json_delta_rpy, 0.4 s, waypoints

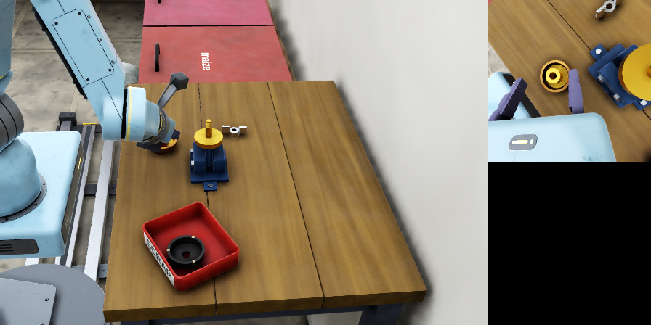R 403 -7 50, 36 64 -68, 87 -50 -1, 72. Camera 431 -836 666, 10 76 -64, 99 -10 4

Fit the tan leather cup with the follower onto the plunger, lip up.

{"arm": {"position": {"x": 2.4, "y": 2.0, "z": -9.9}}}
